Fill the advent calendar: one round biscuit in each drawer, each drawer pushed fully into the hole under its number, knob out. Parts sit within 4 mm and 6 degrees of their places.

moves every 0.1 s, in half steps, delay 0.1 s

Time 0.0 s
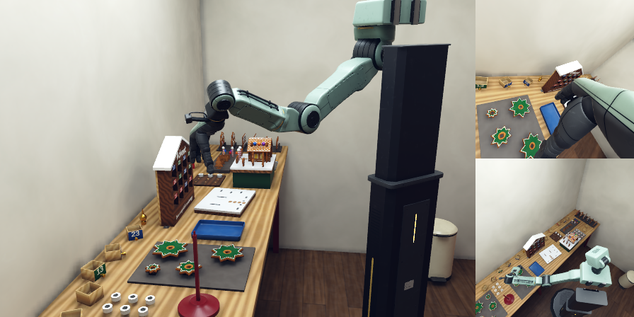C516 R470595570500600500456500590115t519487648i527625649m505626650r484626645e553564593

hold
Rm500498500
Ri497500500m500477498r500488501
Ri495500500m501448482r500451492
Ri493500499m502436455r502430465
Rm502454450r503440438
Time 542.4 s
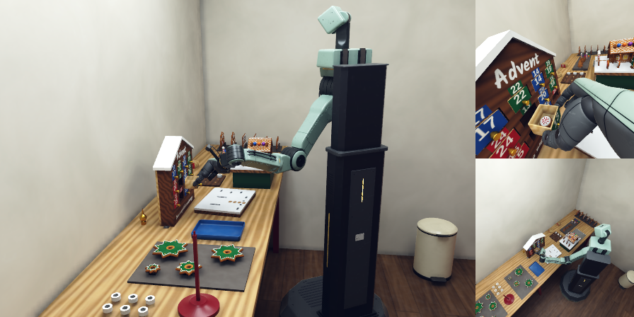C516 R452648684428570503504500600033t520520648i520592650m508554575r487552567e560632704

hold
R491504504499500504500
R482508508498502508500
R482510506498502510500
R487508503499500514500
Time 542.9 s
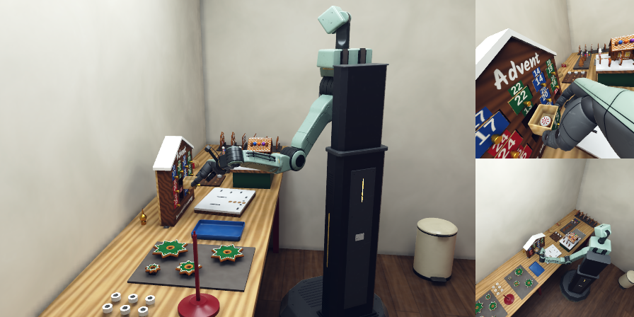C516 R450649685426567503505501600033t520520648i520592650m508554575r487552567e559632704

R493506504502500511500
R495502503501500504500
R495502503
R493504504
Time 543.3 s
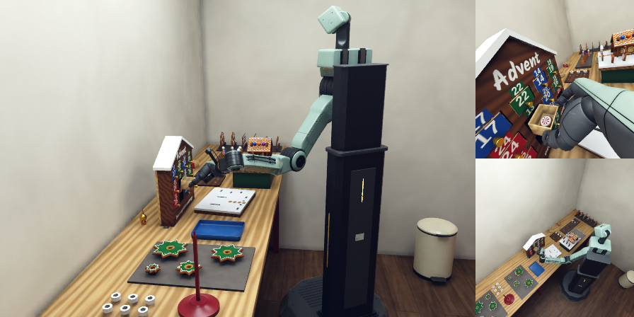C516 R448650685422562503505502600033t520520648i520592650m508554575r487552567e560632705

R493504504500500498500
R493498504499500496500
R489494503498502489500
R484490500499506485500
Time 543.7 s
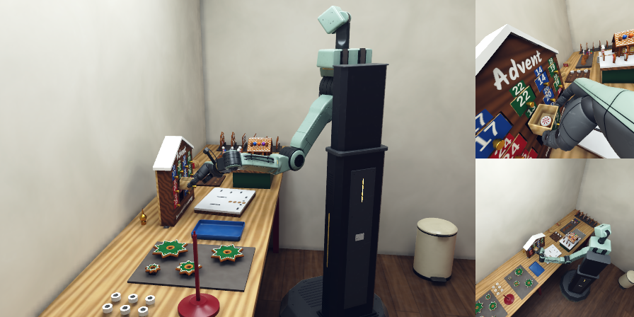C516 R446650686424564503505502600034t520520648i520591650m508554575r487552567e559632705

R476492496499510487500
R472494495498514491500
R474494498499514496500
R478496499500510498500
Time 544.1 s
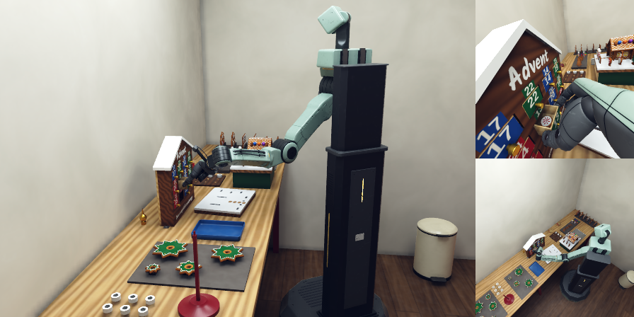C516 R441649686429570509514502599033t520520648i520591650m508554575r487552567e550621700

R488498499
hold
hold
hold
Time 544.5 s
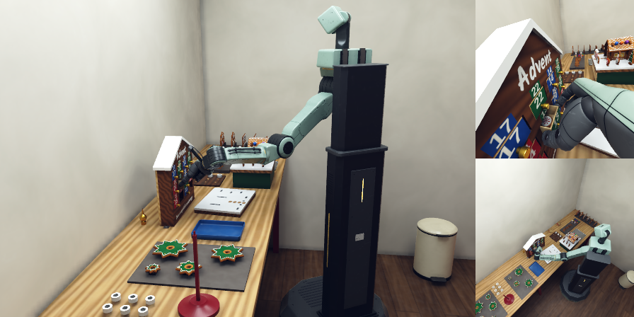C516 R438649686430571511517501598034t520520648i520591650m508554575r487552567e546615698

hold
hold
R500500498
hold
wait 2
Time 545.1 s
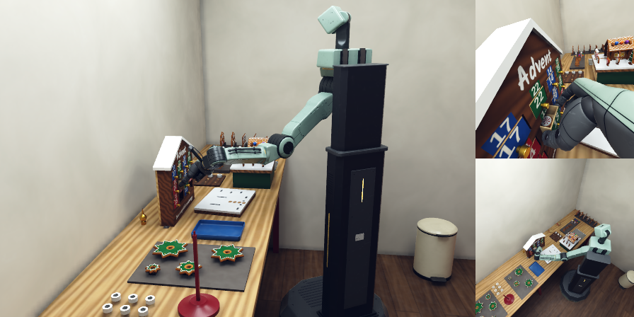C516 R438649685430571511517501599033t520520648i520591650m508554575r487552567e546615698

Rt501510499i501491499
Rt500499500i500499500
Ri500501500
hold
Rt500499500i500501500
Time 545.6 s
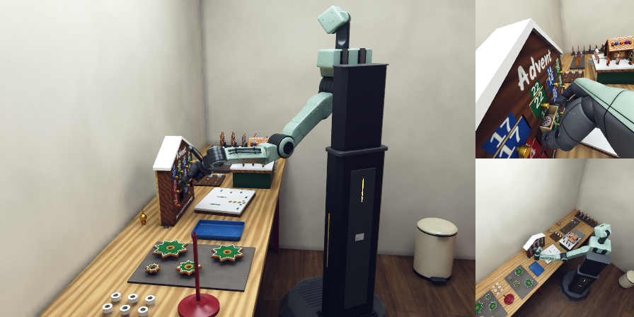C516 R438649685430571511517501599036t520518649i520593650m508554575r487552567e546615698

hold
Rt500495500i500505500m500500501r500500501
Ri500505500m500499506r500498505
Rt500497500i500503500m500499507r500497508
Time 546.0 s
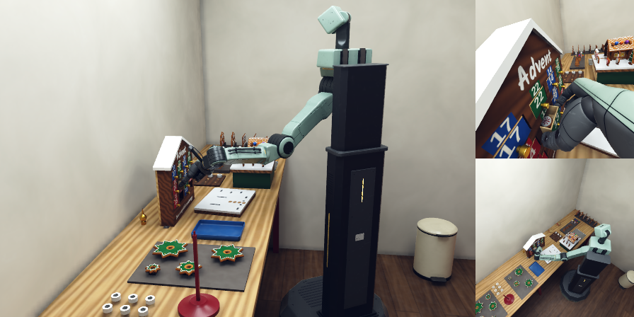C516 R438649685430571511517501599039t520517649i520595650m508554575r487552568e546615698

Rm500500507r500497508
R506500499m500500507r500499506
R517498498m500500506r500500504
R524496494496496501500m500499505
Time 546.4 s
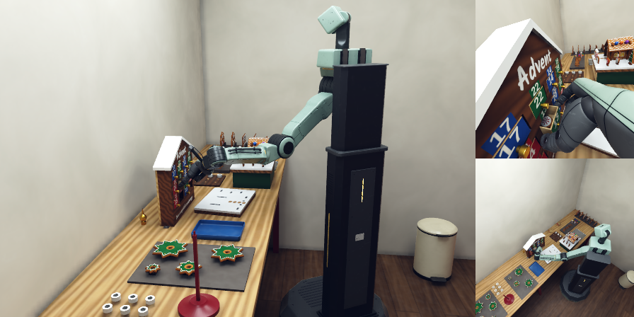C516 R439649685430571511517501599043t520514649i520598650m508553584r487548577e546615698

R527494492489490502500r500500502
R527492490489486502500
R515494479494490501500
R499498469
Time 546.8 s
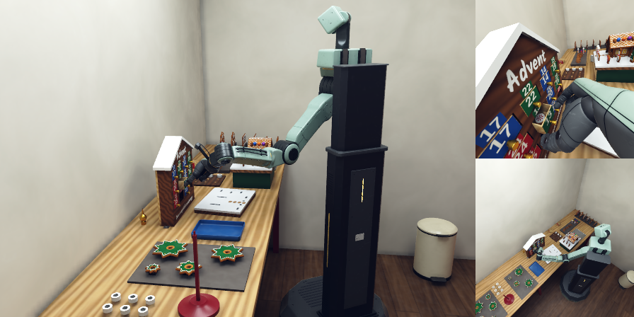C516 R444647683429571502510507599042t520514649i520598650m508552589r487548580e553624701

R487500470
R481500479
R477498492
R477498501
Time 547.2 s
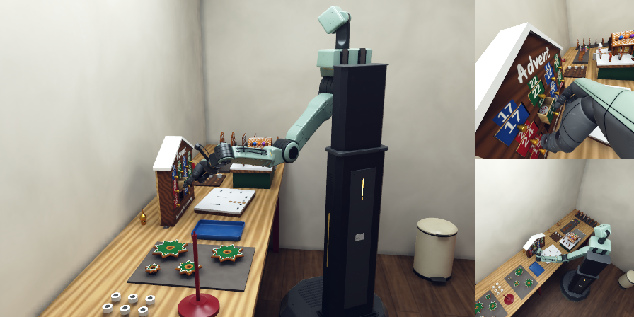C516 R442647677429571501509508599042t520514649i520598650m508552589r487548580e551620698

R477498503
R477500501
R484500500
R489500502
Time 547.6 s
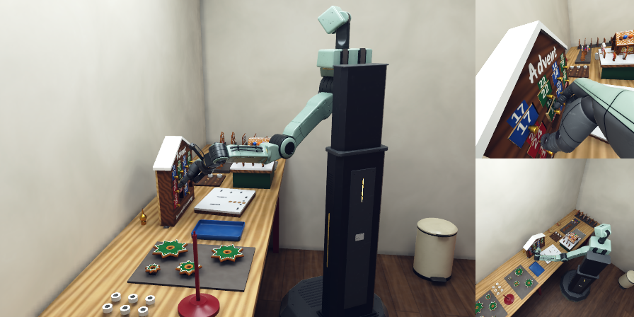C516 R437647677429571501509508599042t520514649i520598650m508552589r487548580e547614697

R493498502
hold
hold
R496500501
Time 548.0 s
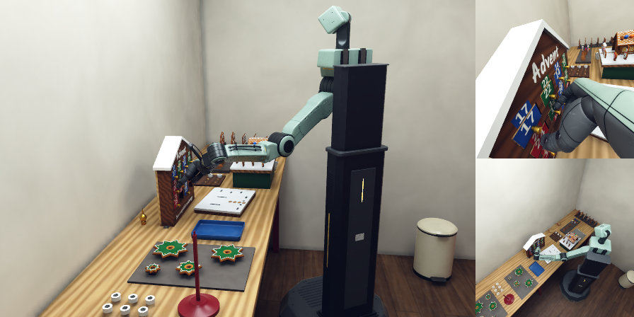C516 R436647677429571501509508599042t520514649i519598650m508552589r487548580e545613697

Ri501501500
R502500500
R513500499
R528502496
R541500494
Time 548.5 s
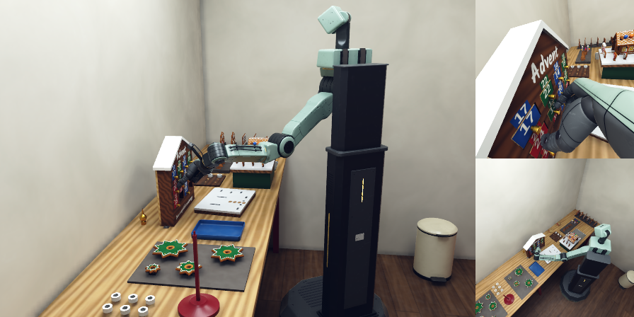C516 R437647677429571501509508599043t520514649i520599650m508552589r487548580e547614697

R541500502t500497500i500503500
R530500520500498498500
R520504546501496496500
R513506573499494494500
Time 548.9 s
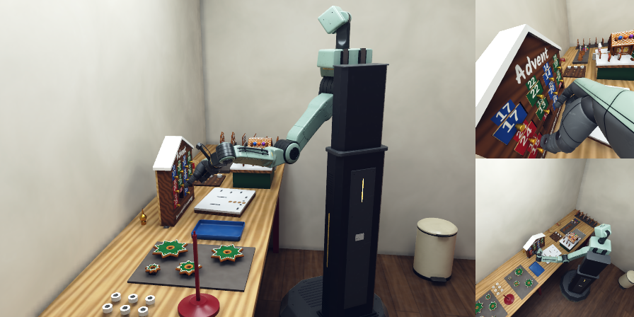C516 R445647678430571500508508599046t520512649i520601650m508552589r487548580e553623699

R513506590500494492500
R512504596500494490500
R511506597502494490500
R511506597502494490500
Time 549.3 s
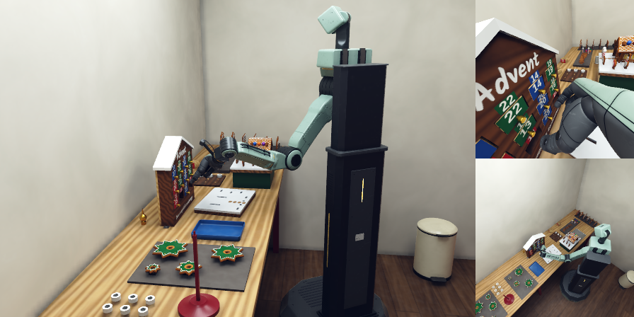C516 R448649696434575496504508600047t520511649i520601650m508552589r487548580e557634711

R511508597502492490500
R511506597502492490500
R513506598500494490500
R515506596502494490500
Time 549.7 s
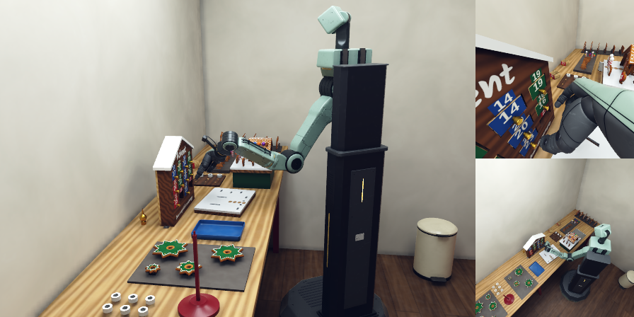C516 R451650718441580493498507600047t520511649i520602650m508552589r487548580e561641723

R515506596502494490500
R514506596502494490500
R513506588502494492500
R511504575501494494500
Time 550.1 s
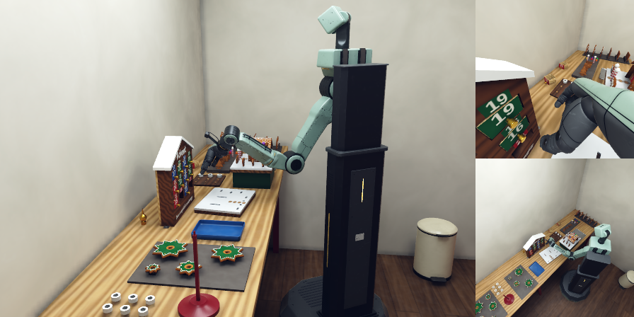C516 R455652740448585491493506600047t520511649i520602650m508552589r487548580e563645734

R509504556501496494500
R505502536
R504500517502500499500
hold
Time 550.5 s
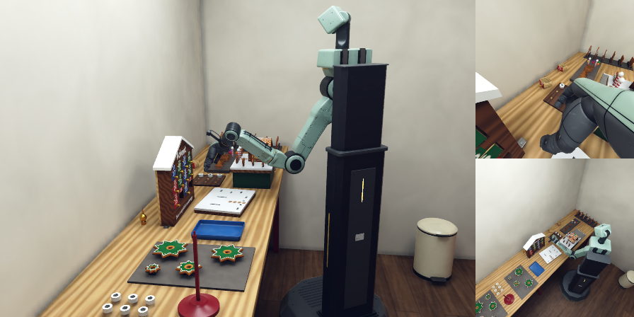C516 R457653753451587489490506599047t520511649i520602650m508552589r487548580e565647740

R500500500
hold
hold
hold
B500500501
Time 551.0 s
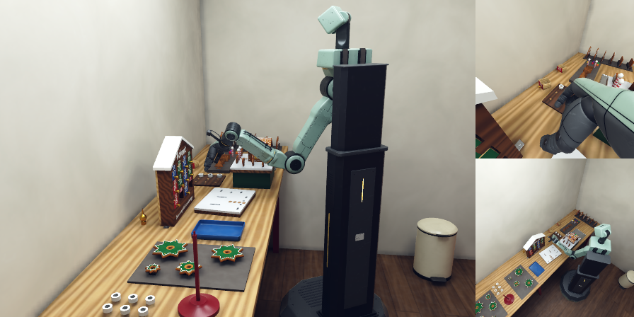C516 R457653754452587490490505599047t520511649i520602650m508552589r487548580e565647740

B500500507
B500500518
B500500529
R500500498 B500500539
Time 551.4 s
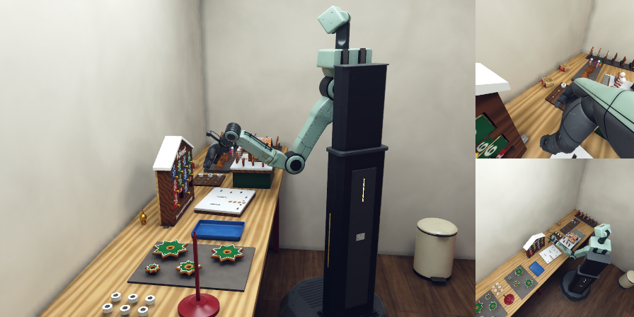C516 R456653748452587488486506599047t520511649i520602650m508552589r487548580e565647739

R501500496 B500500547
B500500553
B500500557
B500500560
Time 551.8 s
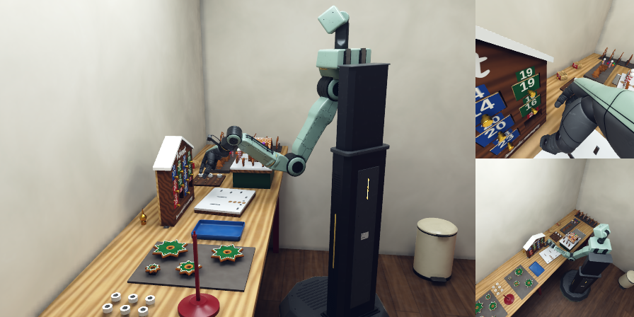C516 R455653722454587481471505596047t520511649i520602650m508552589r487548580e564647731

B500500560
B500500558
B500500554
B500500547
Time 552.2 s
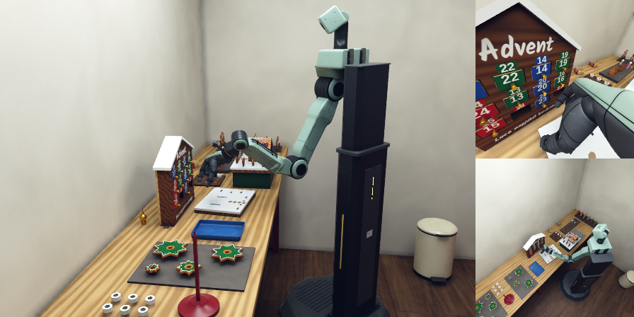C516 R459653692458587473454505589047t520511649i520602650m508552589r487548580e565647720

B500500539
B500500530
R500500502 B500500519
B500500508
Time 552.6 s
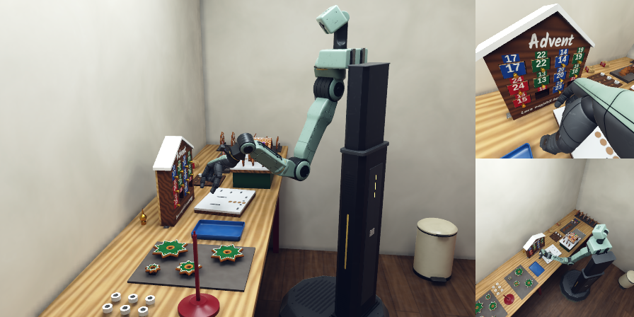C516 R465653674462587469445505583047t520511649i520602650m508552589r487548580e566647713

R499500504
hold
hold
hold
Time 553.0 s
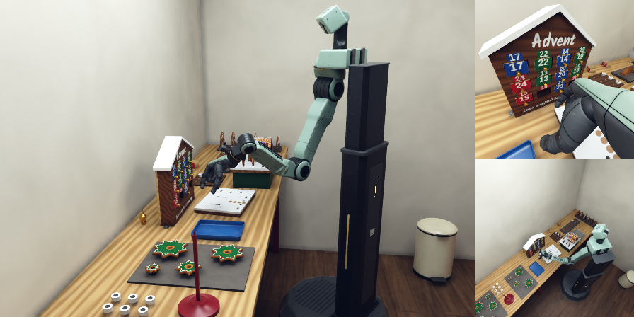C516 R465653673462587469444505583047t520511649i520602650m508552589r487548580e567647712

R495480497500498502500
R487458495497496505500
R485450494497496505500
R485450494499496506500
R481438493498496510500
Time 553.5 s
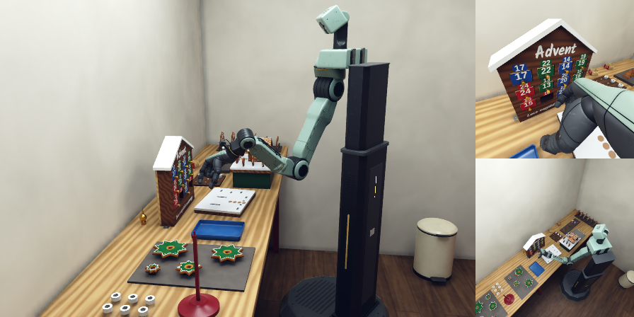C516 R463646672460585466442505581047t520511649i520602650m508552589r487548580e564645711

R477422494495494511500
R476410496495492511500
R476404498497492514500
R477402503497492514500
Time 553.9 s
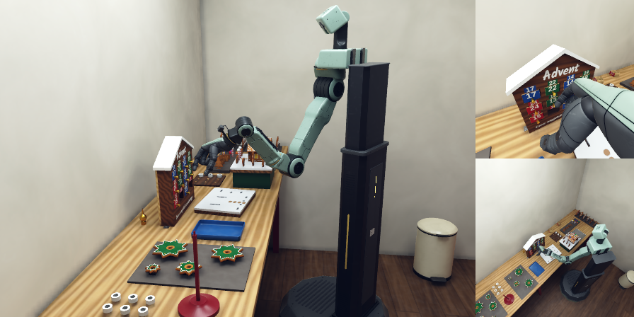C516 R458629670456581462438503578047t520511649i520602650m508552589r487548580e558641708

R480402505497492514500
R484404508499494514500
R485404513499494514500
R486404517501494515500
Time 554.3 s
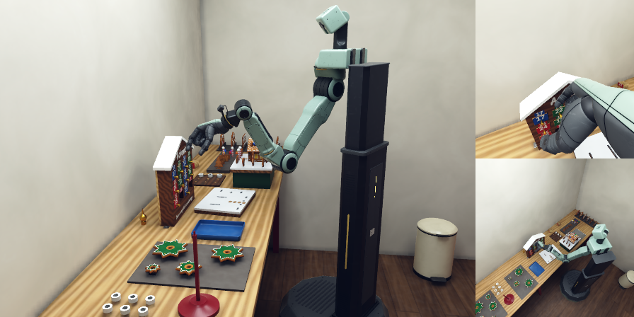C516 R453607671450576458434497575047t520511649i520602650m508552589r487548580e550634705

R487402521501494515500
R487404528502494515500
R486408534505494514500
R486412542505494514500
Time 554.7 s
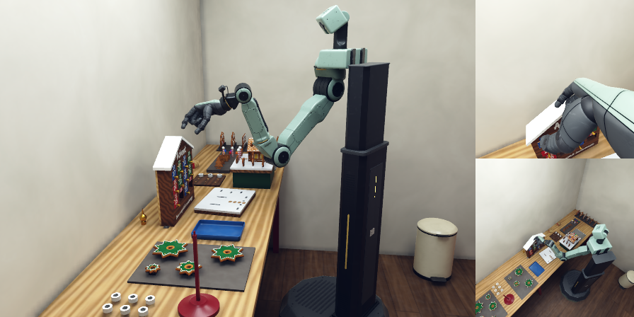C516 R449585676444570456431489571047t520511649i520602650m508552589r487548580e541626703

R484416550507496512500
R481430561512498509500
R474448572516498504500
R468478579517502498500
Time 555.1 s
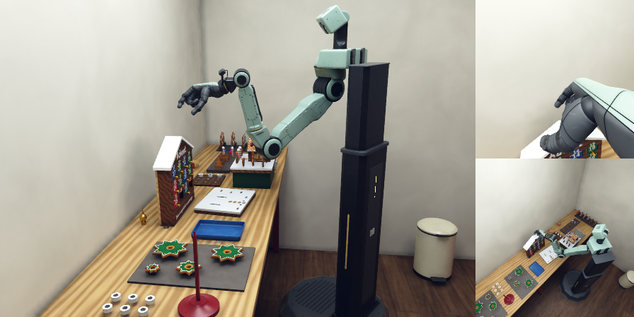C516 R445566687439568459430478568047t520511649i520602650m508552589r487548580e531617706

R463508584516504492500
R462536577514504485500
R466554572513506482500
R471564567511506482500
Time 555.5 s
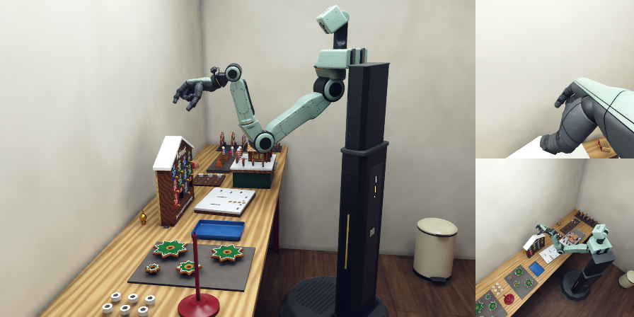C516 R437567705444577469429475566047t520511649i520602650m508552589r487548580e525613716

R475566562509506482500
R481558553508504483500
R485548544505504487500
R490536533504504491500
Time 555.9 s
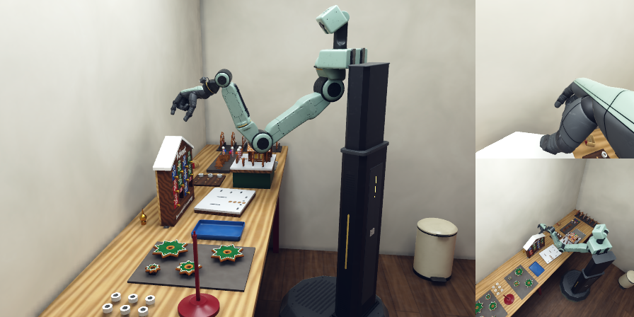C516 R432582720454586477428480567047t520511649i520602650m508552589r487548580e524615725

R494526523503502495500
R497512514503500497500
R499502504
hold
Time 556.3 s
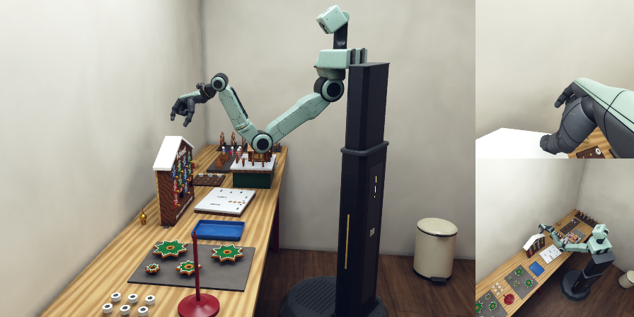C516 R431588725459589479428482567047t520511649i520602650m508552589r487548580e524617728

hold
hold
hold
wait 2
R497510512500502498500
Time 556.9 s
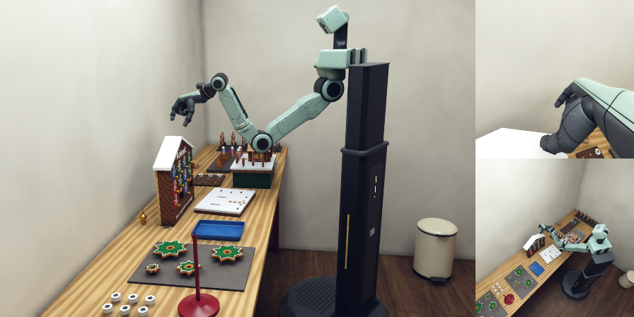C516 R431588725459589480428482567047t520511649i520602650m508552589r487548580e524617728

R492522523501502494500
R489536534502502490500
R489548547505502487500
R487560561506502483500
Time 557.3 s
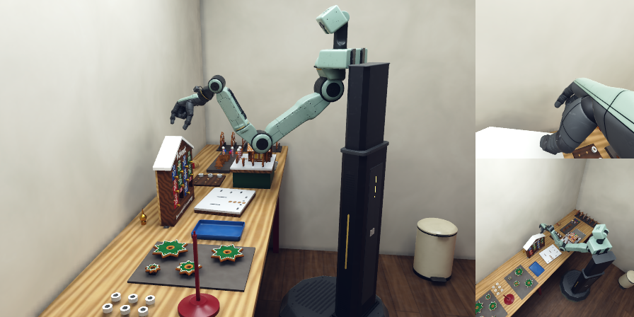C516 R429594731463591482428485568047t520511649i520602650m508552589r487548580e524617730

R485570568507502481500
R484572574506502483500
R485572577506502483500
R487570577506500483500
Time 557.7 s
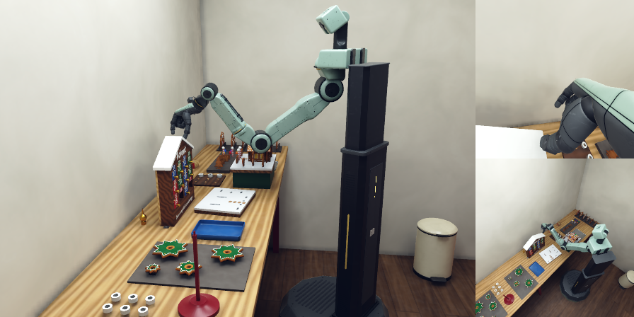C516 R426610747476596487428492568047t520511649i520602650m508552589r487548580e525619738

R487570577506498485500
R487568579505498487500
R487568579507498489500
R486566581507496489500
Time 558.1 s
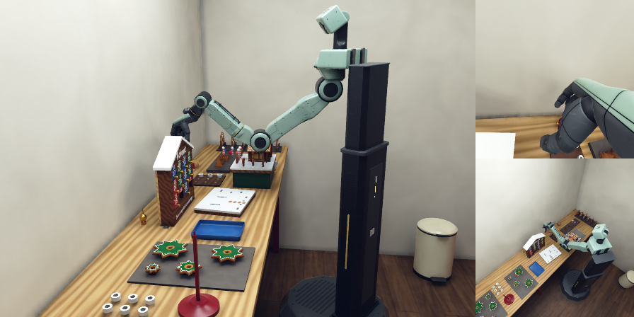C516 R423626765489599491426498567047t520511649i520602650m508552589r487548580e526620747

R486566581506494491500
R482562582506492493500
R481562584505492495500
R483560584507492498500
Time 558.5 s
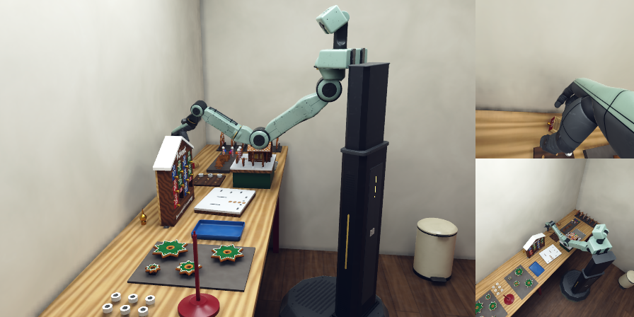C516 R420641783497600494422501563047t520511649i520602650m508552589r487548580e526619756

R488562583506492499500
R492562582506492499500
R499562580504492499500
R502556568504494499500
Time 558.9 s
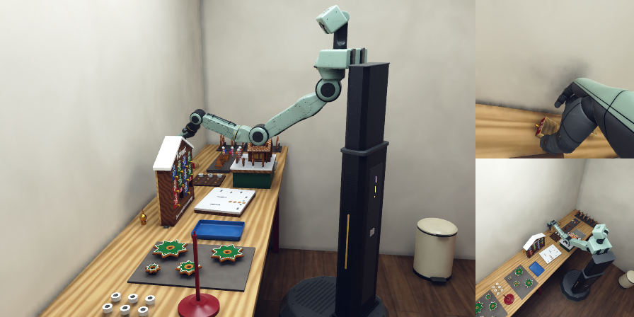C516 R418655802500600498418501558047t520511649i520602650m508552589r487548580e526617765

R504546552504496501500
R502532527
R500522508
R500518500
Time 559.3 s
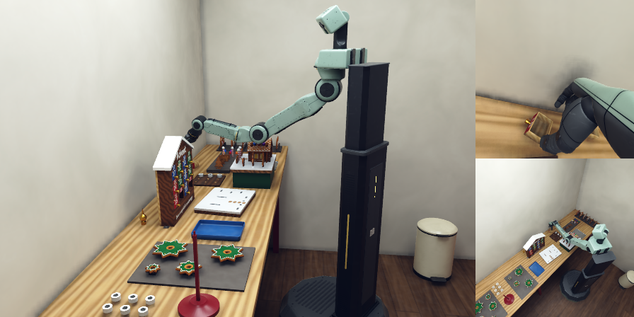C516 R419664812500600499417500556047t520511649i520602650m508552589r487548580e527615771

R500520500
R500516500
R500508500
hold
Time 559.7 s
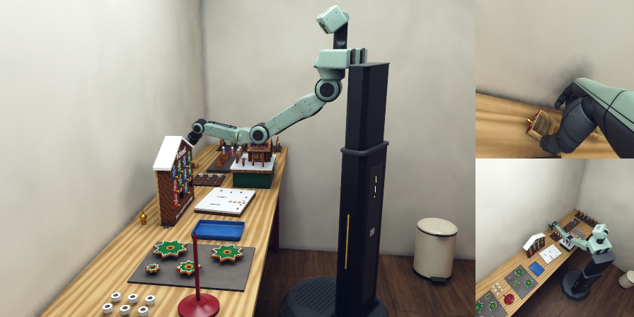C516 R419668812500600500417500556047t520511649i520602650m508552589r487548580e528616770

R500500498
hold
hold
R500506502
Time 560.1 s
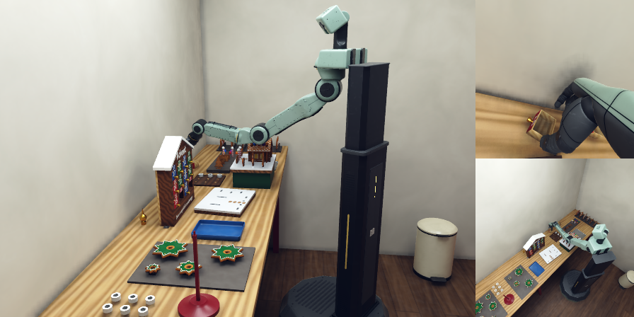C516 R419669812500600500417500556047t520511649i520602650m508552589r487548580e528616770

R500514502
R502526500500498500500
R502536500
R502542500
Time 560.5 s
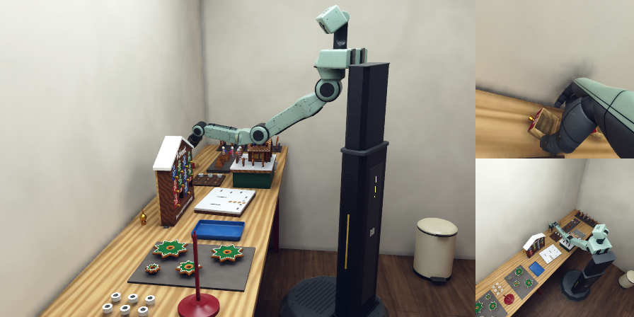C516 R419673812500600500417500555047t520511649i520602650m508552589r487548580e528617770

R500540500
R500530500
R500516500
R500506500
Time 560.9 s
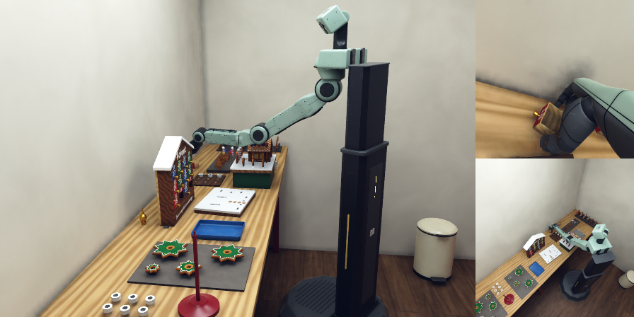C516 R419681812500600500417500555047t520511649i520602650m508552589r487548580e528616771

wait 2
Rt500503500i500498500
Rt500506500i500494500
Rt500510500i500491500
Rt500511500i500489500
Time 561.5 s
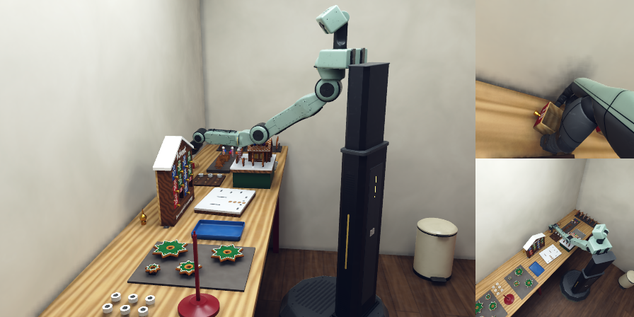C516 R419681812500600500417500555043t520513649i520599650m508552589r487548580e528616771

Rt500502500i500498500
Rt500505500i500494500m500500498r500500498
Rt501511499i502489499m500500496r500500496
Rt501514498i502486498
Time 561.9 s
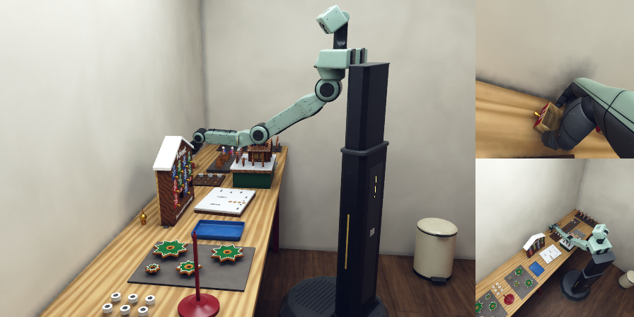C516 R419681812500600500417500555034t519519649i519593650m508552588r487548579e528616771

Rm500500496r500500496
Rt501516498i501484498m500500496r500500497
Rm500500496r500500497
Rm500500496r500501497
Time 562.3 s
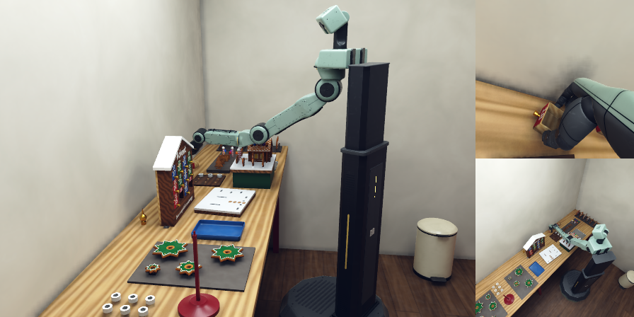C516 R419681812500600500417500555033t519520649i520592650m508552583r487548574e528616771

hold
Rm500500496r500501497
R500490500
R500474500m500501497r500501497
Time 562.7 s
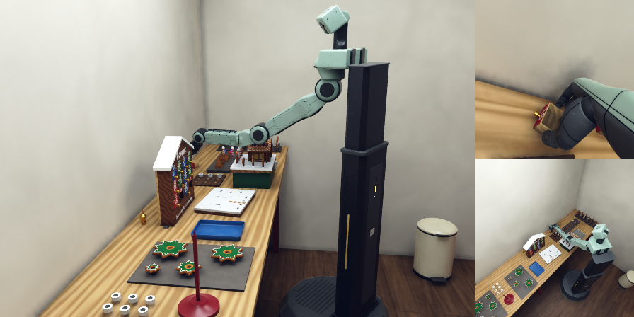C516 R419681812500600500417500555033t519520649i519592650m508552578r487550571e528616771

R500450500
R502426500
R504408499500500498500m500501499r500501499
R507400498
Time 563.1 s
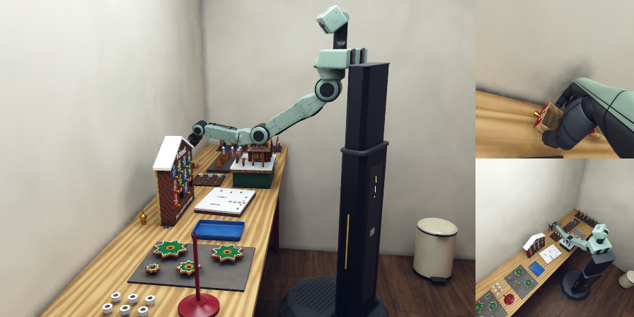C516 R419668812500600500417500555033t519520649i519592650m508553576r487551568e528617770

R509398498
R513402499
R519424497
R526448496
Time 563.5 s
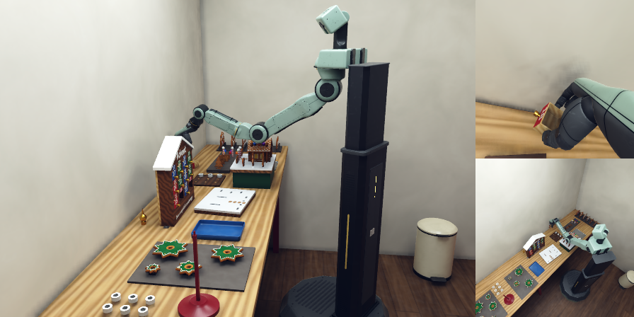C516 R422646812500600501417499555034t519520649i519592650m508554575r487551568e527615771

R532460495
R536456495
R538436495
R536416495
